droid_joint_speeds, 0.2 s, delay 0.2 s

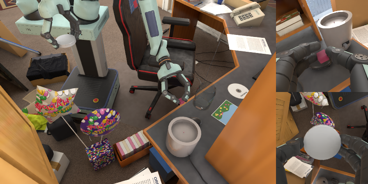R joints -43 57 17 65 -54 93 -117, 481 261 354, 0 0 -100, -89 45 0, 73, tips 0 -49 176, 15 47 178, -15 46 178. L joints 43 45 -23 104 131 65 -110, 550 783 145, 79 47 -39, 40 -88 -26, 13, tips 0 19 176, 15 -12 175, -15 -21 179. Torso joints 532. Camera 1096 691 780, -65 -12 -75, -18 98 -1

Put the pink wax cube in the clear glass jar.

[-0.01, 0.01, 0.00, 0.00, 0.00, 0.00, 0.01, 0.62, 0.000, 0.000, 0.000, 0.000, 0.000, 0.000, 0.000, 0.000, 0.000, 0.28, -0.24, 0.03, -0.12, -0.45, -0.18, 0.46, 1.00, 0.000, 0.000, 0.000, 0.000, 0.000, 0.000, 0.000, 0.000, 0.000, 0.005]
